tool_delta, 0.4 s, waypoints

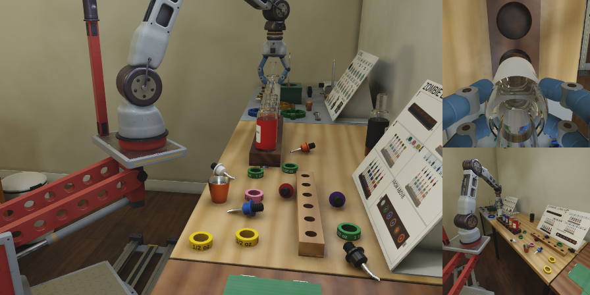R 197 214 1459, 0 100 2, -99 -1 17, 38, tips 19 -27 145, 18 28 145, -18 28 146, -18 -27 146. Base. Camera 400, 0 31 95, 100 1 0

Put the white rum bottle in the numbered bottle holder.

R503500514501499501485t499533485i500454475m500453474r500547474 B500500500
